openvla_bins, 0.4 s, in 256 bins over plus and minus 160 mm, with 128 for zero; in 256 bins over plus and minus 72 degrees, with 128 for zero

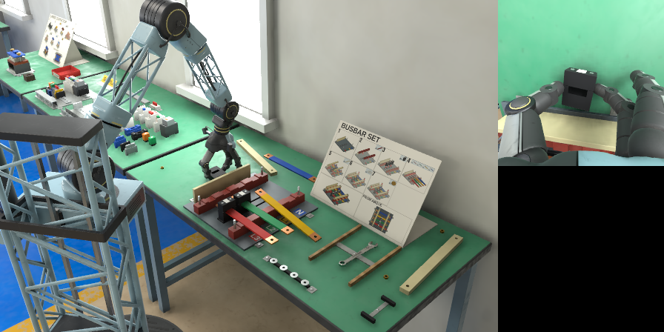R -130 18 2054, -14 85 51, 75 -25 62, 51, tips 0 -43 175, 30 95 176, 0 32 178, -30 95 176. Base. Camera 1066, -4 -87 -49

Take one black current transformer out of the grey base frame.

116 125 142 131 130 124 61 128 128 128 128 128 128 128 128 128 128 128 128 128 128 128
